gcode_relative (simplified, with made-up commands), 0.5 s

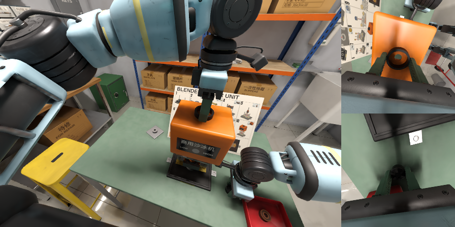R 388 -188 818, 0 -1 -100, 99 -11 0, 33. L 455 -26 1143, -1 0 -100, -99 10 1, 54. Base. Head 12 40. Camera 188 17 1342, 75 15 -64, 20 -98 0

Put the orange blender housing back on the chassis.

T1 G91 G1 X0.0 Y0.0 Z0.0 A0.0 B0.0 C0.0 S0.5
T2 G91 G1 X0.3 Y0.3 Z-80.4 A-0.5 B-0.1 C0.5 S43.6
